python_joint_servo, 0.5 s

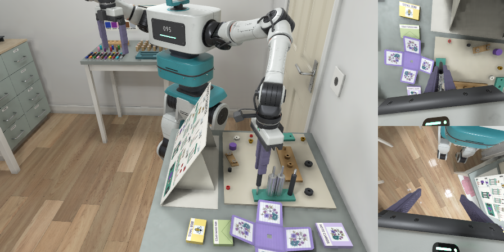R joints 128 34 -92 107 -54 99 -105, 355 -117 1167, 0 0 -100, 0 100 0, 128. L joints -38 118 1 66 -50 66 -63, 408 635 937, 0 0 -100, -65 -76 1, 14. Torso joints 379. Base. Camera 1054 912 1539, -63 -56 -55, -65 76 -3
right.servo_j([2.229, 0.593, -1.605, 1.862, -0.948, 1.724, -1.832])
right.gripper.move(0.128)
left.servo_j([-0.670, 2.061, 0.018, 1.153, -0.874, 1.157, -1.100])
left.gripper.move(0.014)
torso.move(0.379)
base.move(0.000, 0.000, 0.000)

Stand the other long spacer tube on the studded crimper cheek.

left.servo_j([-0.814, 2.043, 0.071, 1.141, -0.858, 1.061, -1.111])
left.gripper.move(0.009)
